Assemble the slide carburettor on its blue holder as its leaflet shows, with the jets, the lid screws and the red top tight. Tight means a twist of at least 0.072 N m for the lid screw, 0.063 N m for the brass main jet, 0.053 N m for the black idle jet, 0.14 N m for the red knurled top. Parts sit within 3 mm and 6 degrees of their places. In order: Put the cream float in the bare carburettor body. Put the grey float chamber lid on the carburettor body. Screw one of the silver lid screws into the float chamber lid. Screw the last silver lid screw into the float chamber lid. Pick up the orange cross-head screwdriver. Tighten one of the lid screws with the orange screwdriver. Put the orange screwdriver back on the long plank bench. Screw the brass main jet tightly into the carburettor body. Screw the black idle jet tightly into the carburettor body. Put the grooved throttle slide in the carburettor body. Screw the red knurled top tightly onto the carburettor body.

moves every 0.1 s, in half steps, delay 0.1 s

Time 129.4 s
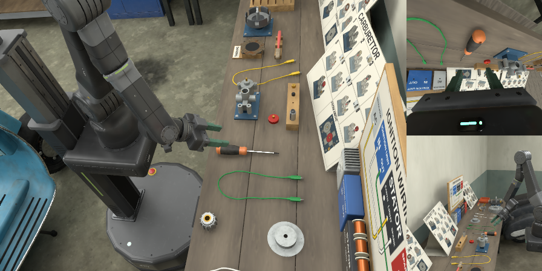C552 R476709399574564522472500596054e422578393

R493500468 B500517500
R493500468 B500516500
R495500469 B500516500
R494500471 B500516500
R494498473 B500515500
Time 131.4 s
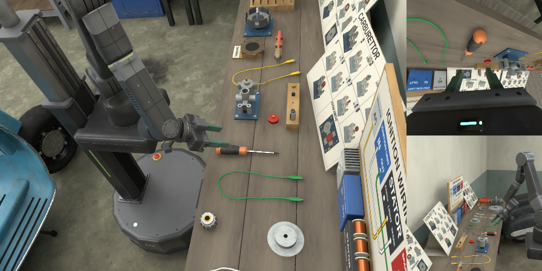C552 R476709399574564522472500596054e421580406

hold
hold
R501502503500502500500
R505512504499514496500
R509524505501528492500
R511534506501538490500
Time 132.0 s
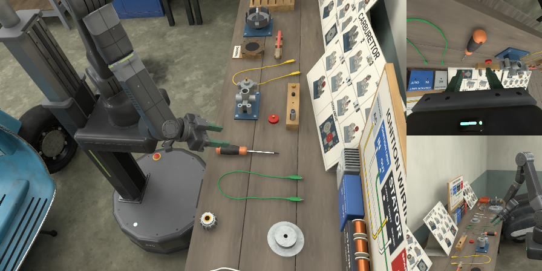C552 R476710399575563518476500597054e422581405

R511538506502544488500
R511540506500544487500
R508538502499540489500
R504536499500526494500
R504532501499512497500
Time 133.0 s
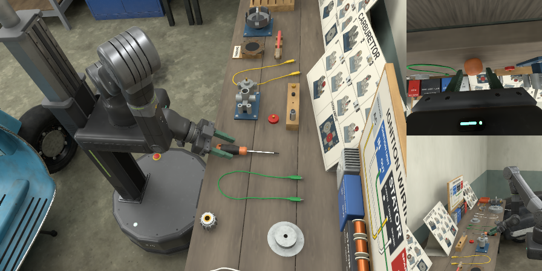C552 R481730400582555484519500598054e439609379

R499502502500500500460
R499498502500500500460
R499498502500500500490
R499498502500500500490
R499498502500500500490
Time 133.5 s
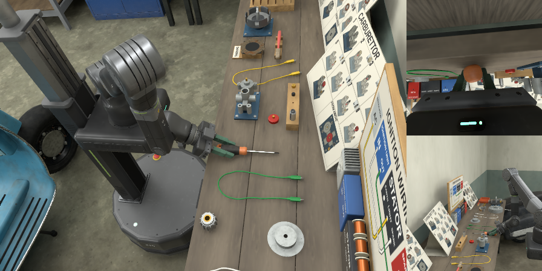C552 R481731400582555484519500598033e440611378

hold
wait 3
R499490502
R499480502
R499470502
R499460504497496497500
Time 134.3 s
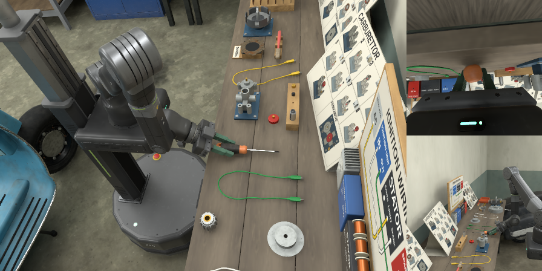C552 R481729400582555484519500598033e440609380

R501436509488482490500
R508412515480468483500
R510402522474456483500
R508408528470448488500
R507420530466444495500
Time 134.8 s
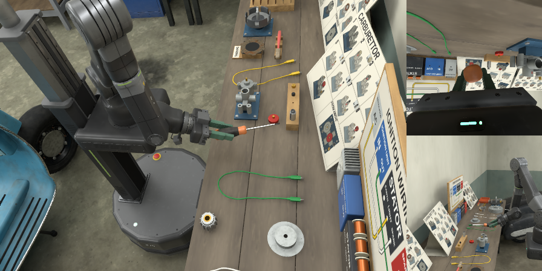C552 R483708404589545499493515599033e428591393

R507430530462442501500
R507440530461444504500
R507446530458446506500
R507452530455446509500
R507454532455448511500
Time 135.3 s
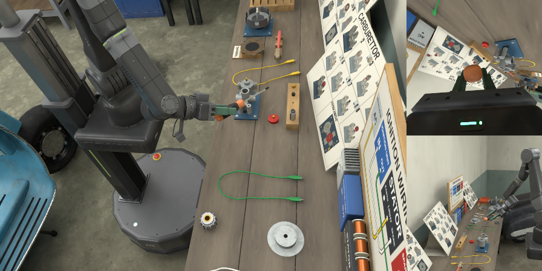C552 R484691411580553528445546570033e416573420

R509458532455450511500
R509460532453452510500
R511462533451452510500
R510464535451452508500
R512466535450454507500
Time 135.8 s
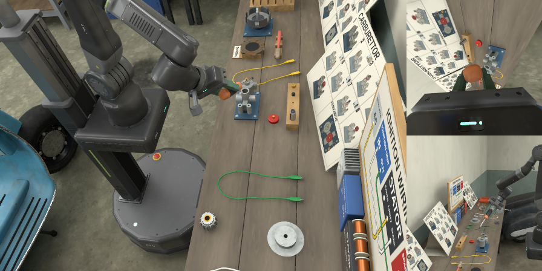C552 R487680420558575532419558512033e404567440

R515466538450456505500
R518468541449454503500
R520470542448454500500
R523472547448456498500
R526474550449456496500
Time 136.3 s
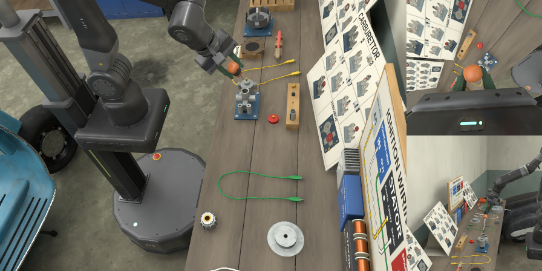C552 R492672431545589513425545451033e395566448

R533478556449454494500
R535482563452452493500
R540490571454452492500
R540498573458456493500
R531510560469466499500
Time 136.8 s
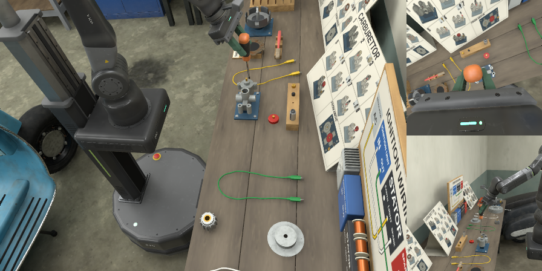C552 R502667448548587491458514410033e396566451

R520516542480478502500
R510520520491488501500
R503518505
R499510497
hold
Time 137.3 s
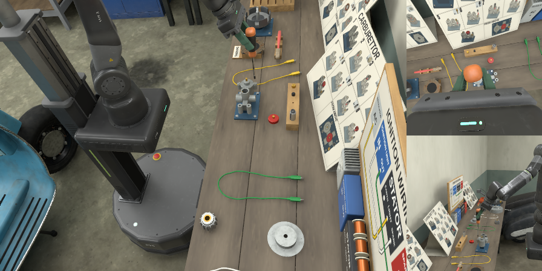C552 R506672456549586487472501404033e404567454

hold
hold
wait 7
R499506497498510499500
R501512498497520501500
R501512498499520502500
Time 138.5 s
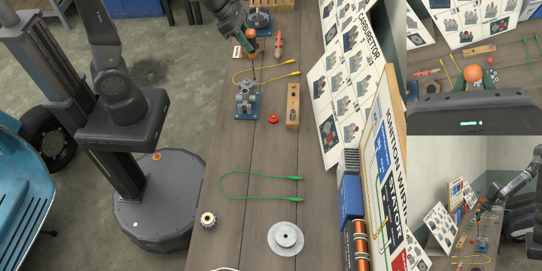C552 R506673456548586484467501406033e405567455

R501508498500518500500
R499504497
R498502499
hold
hold
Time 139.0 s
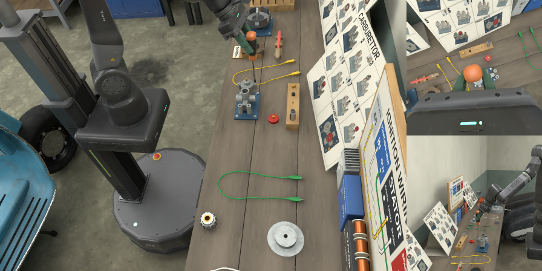C552 R506675456546586479458500409033e409568456

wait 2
R499500502
hold
R497502501
R498504499
R498506499
R498506499
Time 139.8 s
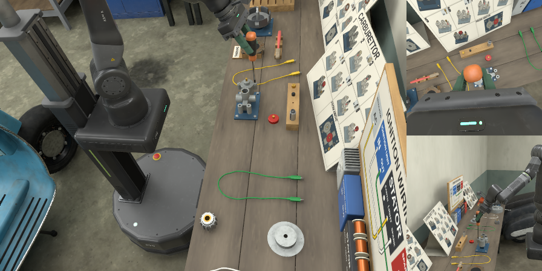C552 R506676456546586479458500409033e409568457

R498506499
R498504499502502501500
hold
hold
R500504500502514501500
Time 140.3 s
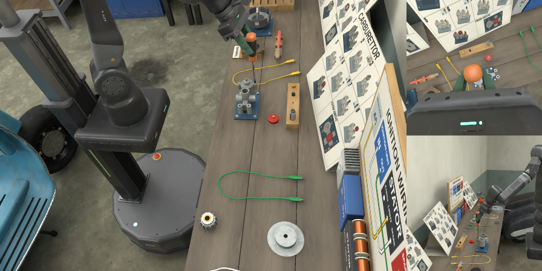C552 R506676456546586479457501410033e410568457

R500506500502528501500
R500506500500532500500
R499506497502534501500
R499506497502534501500
R501506498502534501500
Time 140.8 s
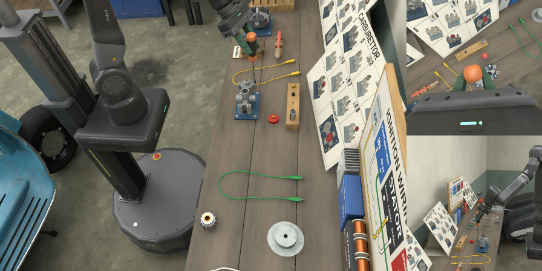C552 R506676456540586469438500422033e413569459

R499506497502534501500
R499506497502534501500
R499506497501534498500
R499506497501532498500
R499506497500522500500
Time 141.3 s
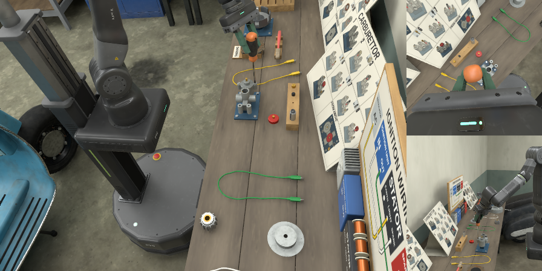C552 R506676456528586458417500444033e419571463

hold
R499506497
hold
R499504497
R499492497503500499500
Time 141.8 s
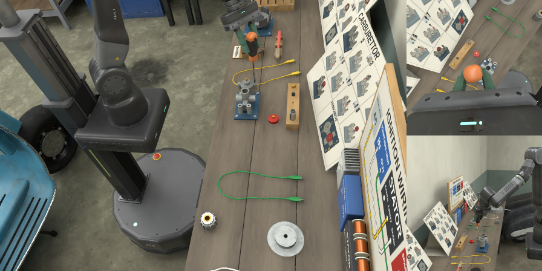C552 R506676456525586456413500452033e421572464

R497474497503496499500
R490450499501492498500
R480444502500486500500
R463460505500476500500
R450482507500468500500
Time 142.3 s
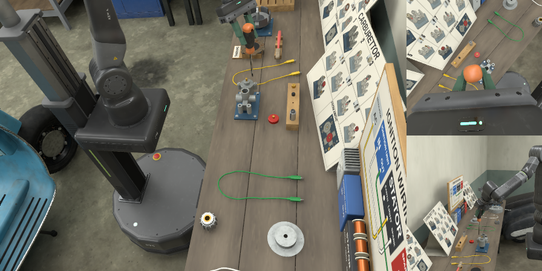C552 R504667456529586459417501444033e413569460

R447500508500470500500
R456514507500474500500
R471526506
R485530502500496500500
R494532500
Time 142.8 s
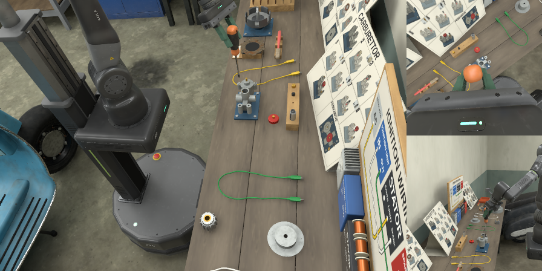C552 R493670458537586466431501428033e400567455

R498528499
R498516499
R500504500
hold
hold
hold
